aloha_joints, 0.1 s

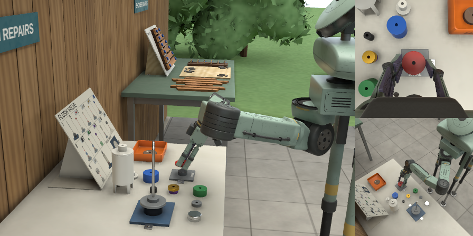R joints -42 105 88 135 -75 -83 -97, 637 -153 66, 46 0 -89, 0 -100 0, 56. Torso joints 603. Base. Camera 496 1372 691, 11 -95 -29, -99 -12 2
[-0.730, 1.830, 1.536, 2.364, -1.302, -1.451, -1.688, 0.47, 0.603, 0.000, 0.000, 0.000]

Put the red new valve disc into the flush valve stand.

[-0.830, 1.869, 1.411, 2.353, -1.418, -1.464, -1.580, 0.38, 0.603, 0.000, 0.000, 0.000]
